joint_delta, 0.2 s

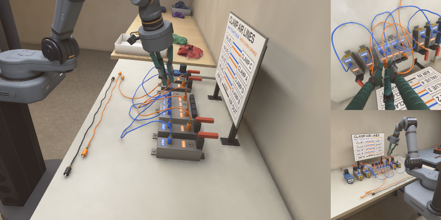R joints -7 31 17 87 -3 77 -77, 625 -72 1025, 29 18 -94, -43 90 4, 17. Torso joints 685. Base. Camera 602 -795 1362, 3 84 -54, 100 2 10

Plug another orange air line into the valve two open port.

R476507541507637426529483 B500500500
